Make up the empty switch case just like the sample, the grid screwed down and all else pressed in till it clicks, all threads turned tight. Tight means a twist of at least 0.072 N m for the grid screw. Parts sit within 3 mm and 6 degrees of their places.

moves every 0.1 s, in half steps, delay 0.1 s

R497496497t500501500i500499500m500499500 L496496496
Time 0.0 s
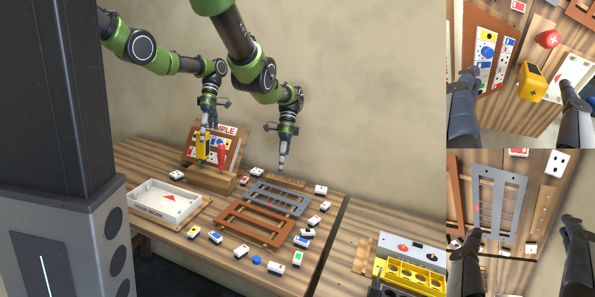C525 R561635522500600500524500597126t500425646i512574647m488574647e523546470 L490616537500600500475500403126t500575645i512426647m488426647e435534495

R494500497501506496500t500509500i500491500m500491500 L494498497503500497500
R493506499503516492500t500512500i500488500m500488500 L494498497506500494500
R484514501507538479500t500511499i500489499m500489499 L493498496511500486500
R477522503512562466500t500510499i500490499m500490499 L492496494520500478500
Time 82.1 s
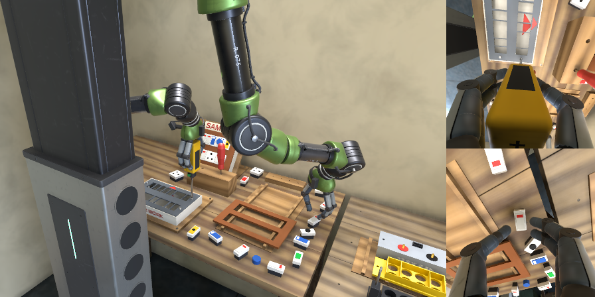C525 R582656469500600500565500424031t500476645i512523646m488523646e517571429 L480623485499600499549502587035t500525644i512473646m488473646e386572479

L494512499
L494512499500500500500
hold
hold
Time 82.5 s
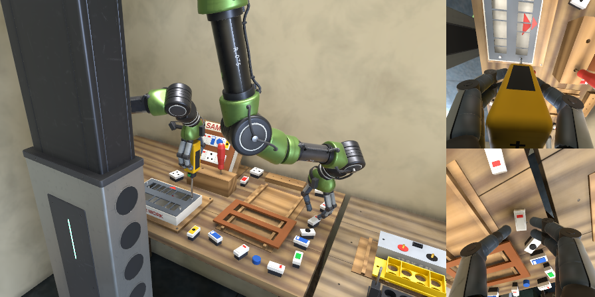C525 R582656469500600500565500424031t500476645i512523646m488523646e517572429 L480623485499600499549502587035t500525644i512473646m488473646e386572479

L495512501
hold
hold
L496512500
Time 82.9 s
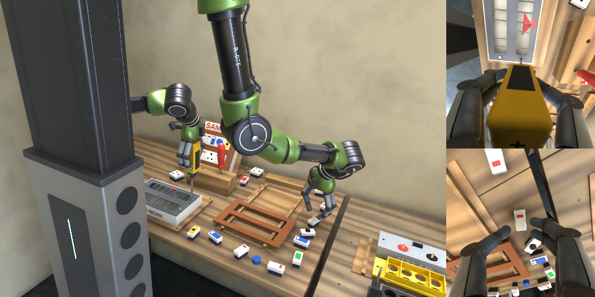C525 R582656469500600500565500424031t500476645i512523646m488523646e517572429 L480623485499600498549502587035t500525644i512473646m488473646e386572479

hold
L496512500t500466485
L494512499
hold
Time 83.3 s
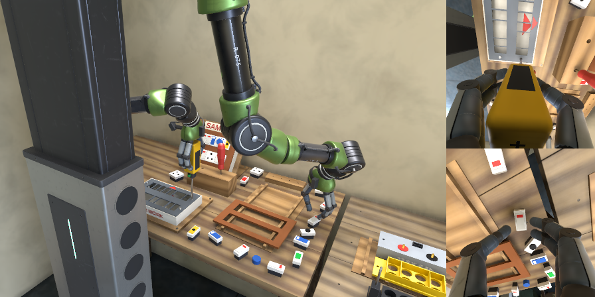C525 R582656469500600500565500424031t500476645i512523646m488523646e517572429 L480623485499600498549502587035t500525644i512473646m488473646e386572479

L494512499
hold
hold
hold
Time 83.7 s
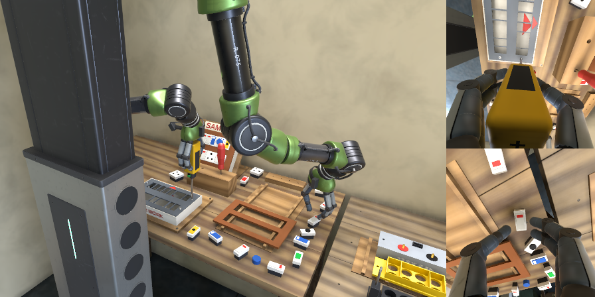C525 R582656469500600500565500424031t500476645i512523646m488523646e517572429 L480624485499600498549502587035t500525644i512473646m488474646e386572479

hold
hold
hold
hold
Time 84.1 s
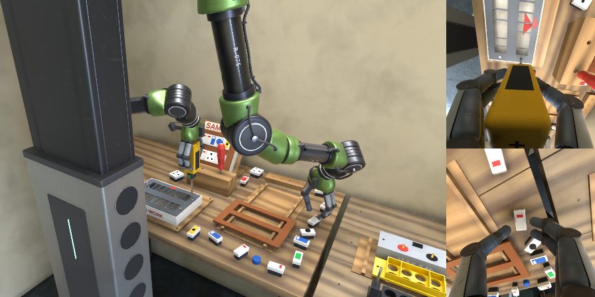C525 R582656469500600500565500424031t500476645i512523646m488523646e517572429 L480624485499600499547502588035t500525644i512473646m488474646e386572479

L496508500499500502500
L496502500499498502500
L496484500500496500500
L492462493
L477438463503504499500
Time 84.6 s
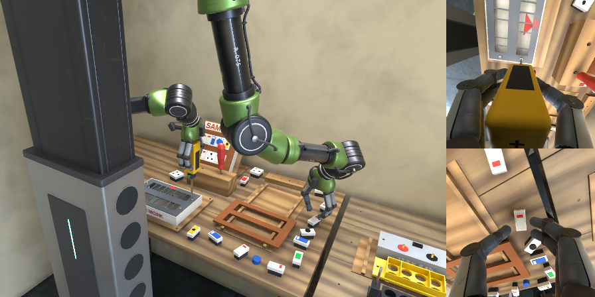C525 R582656469500600500565500424031t500476645i512523646m488523646e517572429 L479623485499600498545502589035t500526644i512473646m488474646e386572479

L462422431504508498500t500464481i500530488m500529488
L449456414501508498500
L449498417498506499500
L464524444
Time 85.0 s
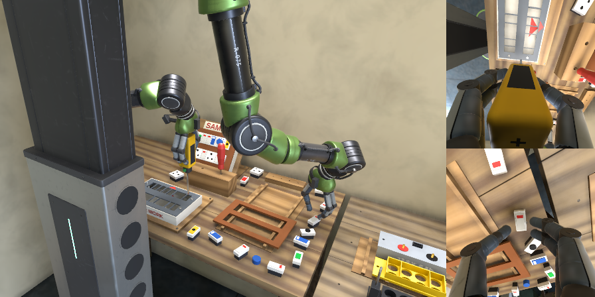C525 R582656469500600500565500424031t500476645i512523646m488523646e516572429 L475614477500600500548500588035t500526644i512473646m488474646e384571482

L480526467496502502500
L491518488
hold
hold
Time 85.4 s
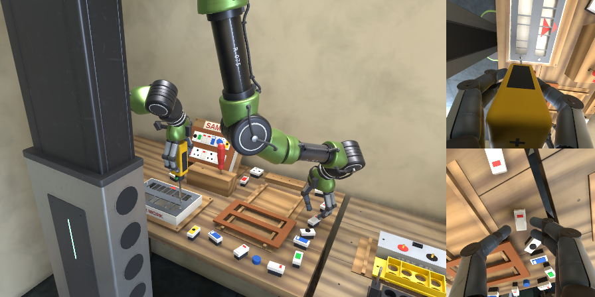C525 R582656469500600500565500424031t500476645i512523646m488523646e517572429 L471618470500600499549501587035t500526644i512473646m488473646e382571485

hold
hold
L497498498
hold
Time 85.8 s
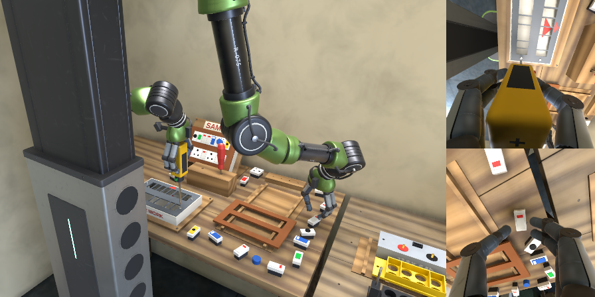C525 R582656469500600500565500424031t500476645i512523646m488523646e517572429 L471619470499600498549502587035t500526644i512473646m488473646e382571485

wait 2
L497502498
R498498499 L497508498502500501500
L497514498
L498516499
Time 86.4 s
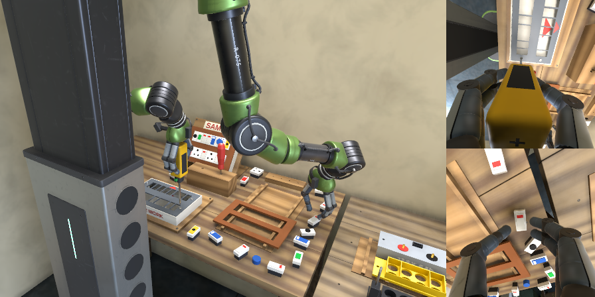C525 R582656469500600500565500424031t500476645i512523646m488523646e517572429 L471619470499600498549502587035t500526644i512473646m488473646e382571485

L498518499
L498520499
L497518498
L497514498
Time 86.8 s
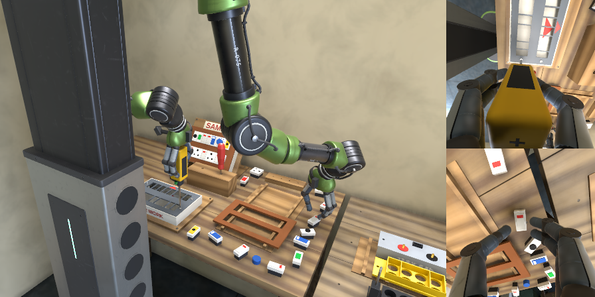C525 R582656469500600500565500424031t500476645i512523646m488523646e517572429 L471622470498600499549502587035t500526644i512473646m488473646e382571485

L497514498
hold
L496514500t500466484m500532488
hold
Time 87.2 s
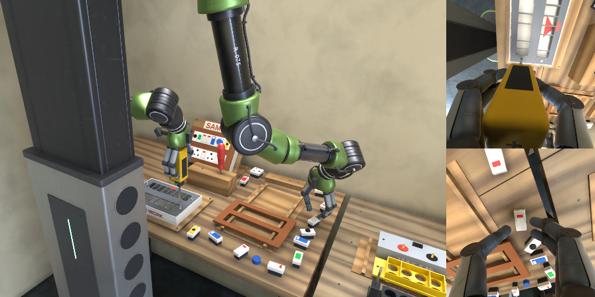C525 R582655469500600500565500424031t500476645i512523646m488523646e517571429 L471623470499600499549502587035t500524643i512472646m488473646e382571485

hold
L495514501
hold
hold
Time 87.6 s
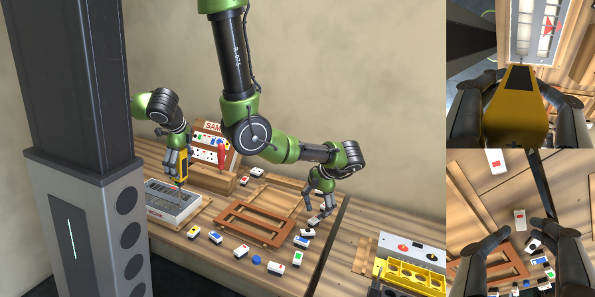C525 R582656469500600500565500424031t500476645i512523646m488523646e517572429 L471623470499600499549502587035t500524643i512472646m488473646e382571485

L496514500
hold
L496514500
hold
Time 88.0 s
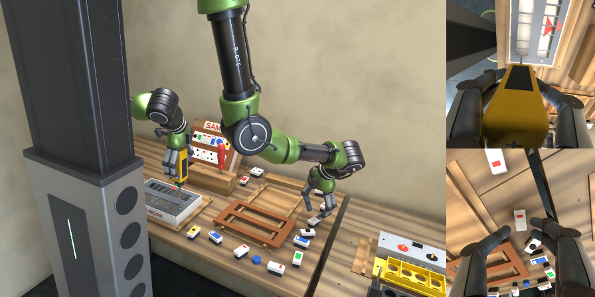C525 R582656469500600500565500424031t500476645i512523646m488523646e517572429 L471623470499600499549502587035t500524643i512472646m488473646e382571485

L495514501
hold
L495514501
hold
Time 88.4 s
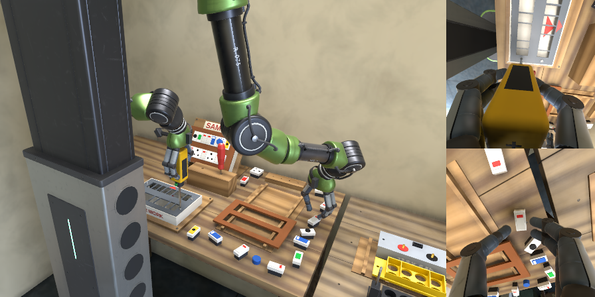C525 R582656469500600500565500424031t500476645i512523646m488523646e517572429 L471623470499600499549502587035t500524643i512472646m488473646e382571485

L496514500
hold
L496514500
hold
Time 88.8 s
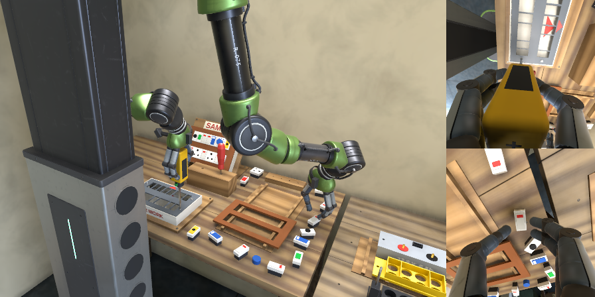C525 R582656469500600500565500424031t500476645i512523646m488523646e517572429 L471623470499600499549502587035t500524643i512472646m488473646e382571485

hold
Lt500466483m500531489
hold
hold
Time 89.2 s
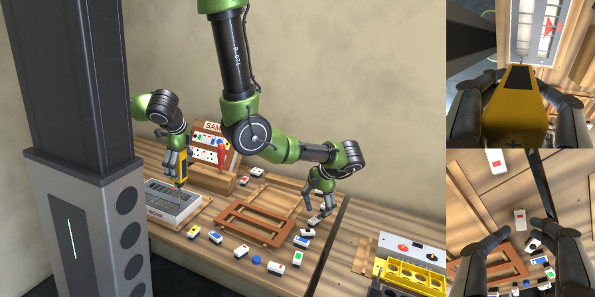C525 R582655469500600500565500424031t500476645i512523646m488523646e517572429 L471624470499600499548502588035t500524643i512472646m488473646e382571485

L498512499
hold
hold
L498508499502500501500
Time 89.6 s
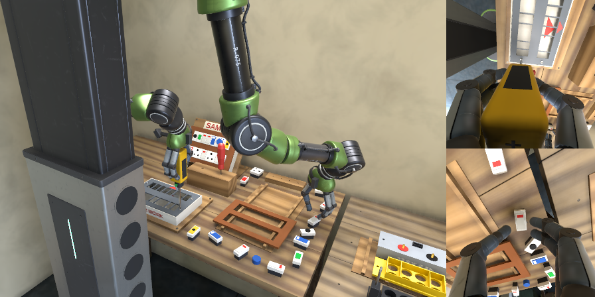C525 R582655469500600500565500424031t500476645i512523646m488523646e517572429 L471624470499600499547502588035t500524643i512472646m488473646e382571485

L496502500502496501500
L495480501
L484458507500494500500
L449440531501484498500
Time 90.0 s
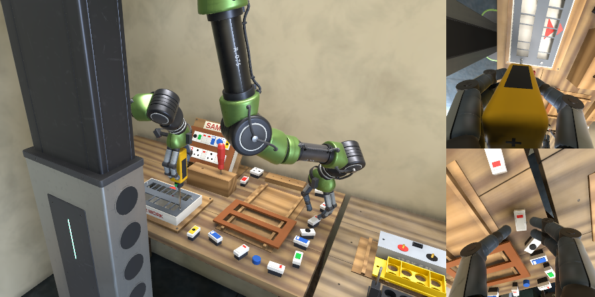C525 R582656469500600500565500424031t500476645i512523646m488523646e517572429 L471623470498600499545502589035t500524643i512472646m488472646e383571485

L409428556501468494500
L371452577502454497500
L352472585501444498500
L346488588501434503500
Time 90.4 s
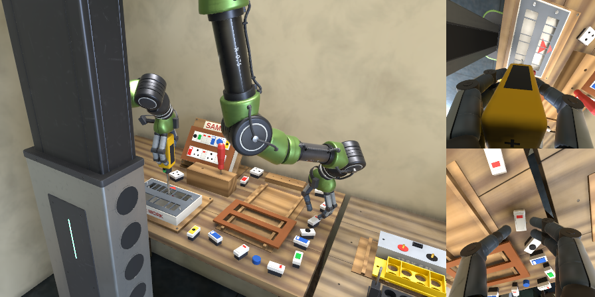C525 R582656469500600500565500424031t500476645i512523646m488523646e517572429 L458614479501600499529501596035t500524643i512472646m488472646e373568488

L347498582499426502500
L360512568499426502500
L383526552499430502500
L418530533501448503500
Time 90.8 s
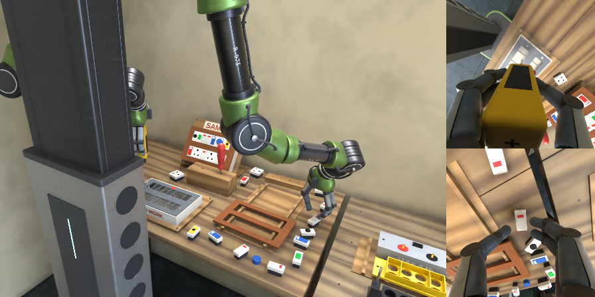C525 R582655469500600500565500424031t500476645i512523646m488523646e517572429 L435614492501600498491502600035t500524643i512472646m488472646e352558484

L452526518501468503500
L477516507
hold
hold
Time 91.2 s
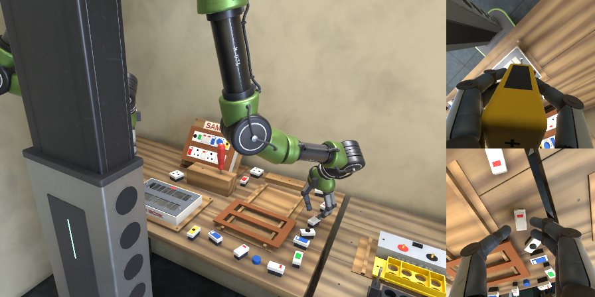C525 R582655469500600500565500424031t500476645i512523646m488523646e517572429 L426619495500600498473502596035t500524643i512472646m488472646e346554475

hold
hold
hold
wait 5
L501498498
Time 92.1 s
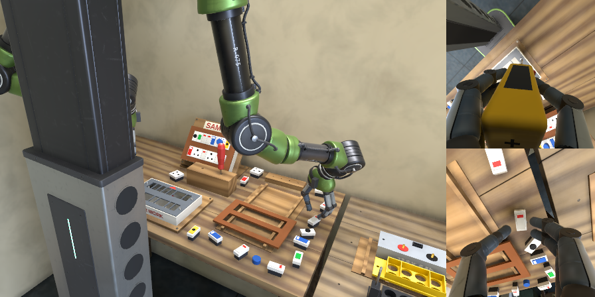C525 R582655469500600500565500424031t500476645i512523646m488523646e517572429 L426619495500600498473502596035t500524643i512472646m488472646e345554475

hold
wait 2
L501502498498500499500
L500506500497500498500
L500512500496500495500
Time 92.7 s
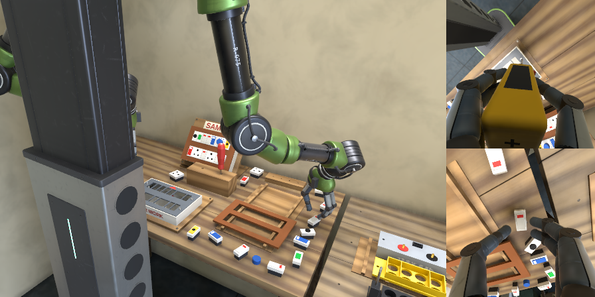C525 R582655469500600500565500424031t500476645i512523646m488523646e517572429 L427619495500600498473502596035t500524643i512472646m488472646e346554475

L500516500
L498518499
L498520499
L498518499
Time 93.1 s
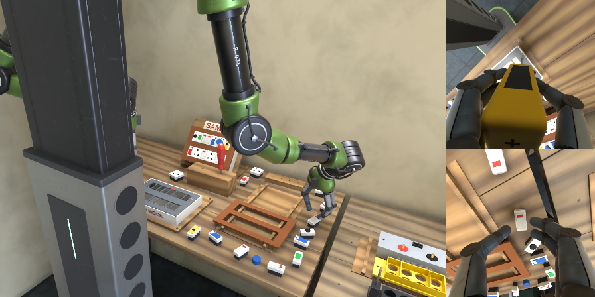C525 R582655469500600500565500424031t500476645i512523646m488523646e517572429 L427622495502600496473504596035t500524643i512472646m488472646e345554473

L500514500
L498514499
L498514499
hold
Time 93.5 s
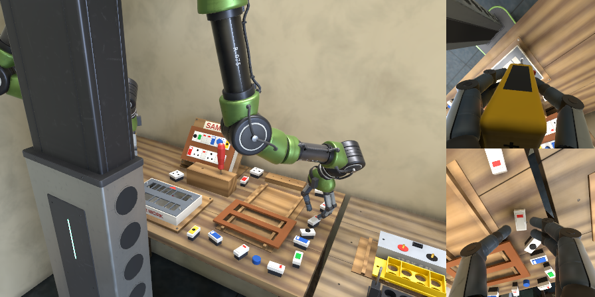C525 R582655469500600500565500424031t500476645i512523646m488523646e517571429 L427623495502600496473504596035t500524643i512472646m488472646e346554472

L498514499
hold
L498516499
hold
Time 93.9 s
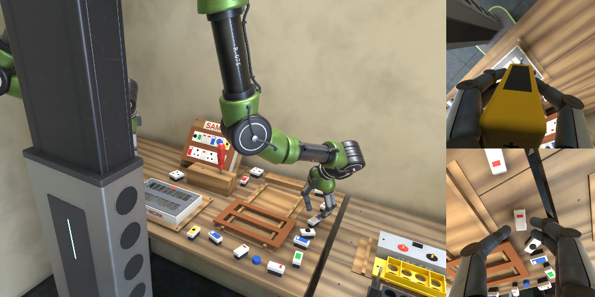C525 R582656469500600500565500424031t500476645i512523646m488523646e517572429 L427623495502600496473504596035t500524643i512472646m488472646e346554472

hold
hold
hold
hold
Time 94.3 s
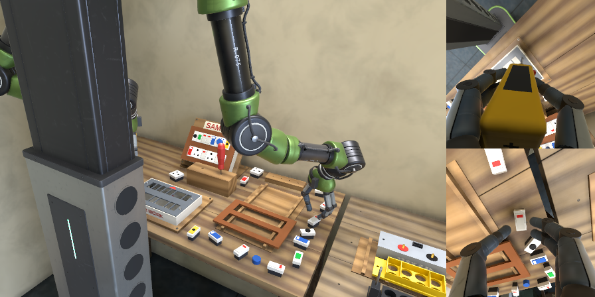C525 R582656469500600500565500424031t500476645i512523646m488523646e517572429 L427623495502600497473504596035t500524643i512472646m488472646e346554472

L497514498
hold
L497514498
hold
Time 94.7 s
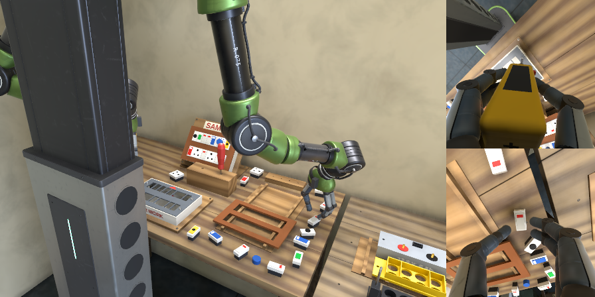C525 R582655469500600500565500424031t500476645i512523646m488523646e517572429 L427623495502600497473504596035t500524643i512472646m488472646e346554473

hold
L497514498
hold
L497514498
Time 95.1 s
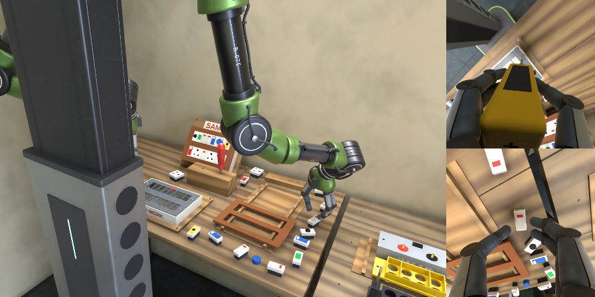C525 R582655469500600500565500424031t500476645i512523646m488523646e517572429 L427623495502600497473504596035t500524643i512472646m488472646e346554473

hold
hold
hold
hold
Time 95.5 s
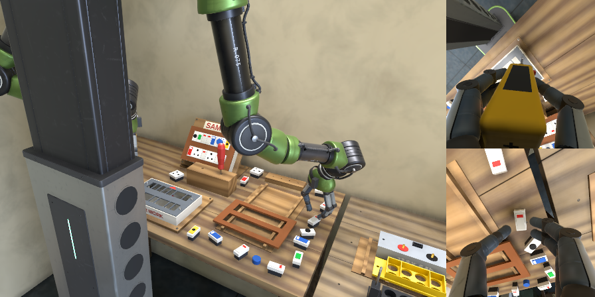C525 R582655469500600500565500424031t500476645i512523646m488523646e517572429 L427624495502600497473504596035t500524643i512472646m488472646e346554473

hold
hold
hold
hold
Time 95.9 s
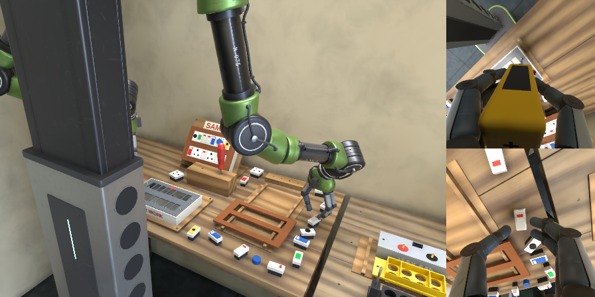C525 R582655469500600500565500424031t500476645i512523646m488523646e517572429 L427624495502600497471504596035t500524643i512472646m488473646e346554473

L498508499497502501500
L498502499497498501500
L498484499
L501462505500500500500
L517440533504506500500
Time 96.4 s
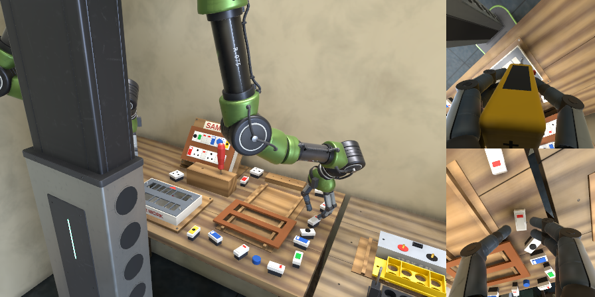C525 R582655469500600500565500424031t500476645i512523646m488523646e517572429 L427623495502600496470504595035t500524643i512472646m488472646e346554472

L536426565508510502500
L544454579503510502500
L545498578498506499500
L532520556
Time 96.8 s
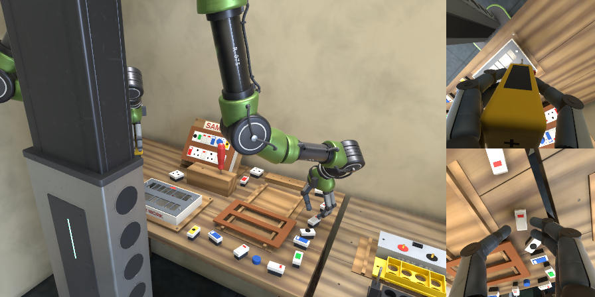C525 R582655469500600500565500424031t500476645i512523646m488523646e517572429 L431615503501600498473502596035t500524643i512472646m488472647e352557464

L516526535497500498500
L505516515
hold
hold
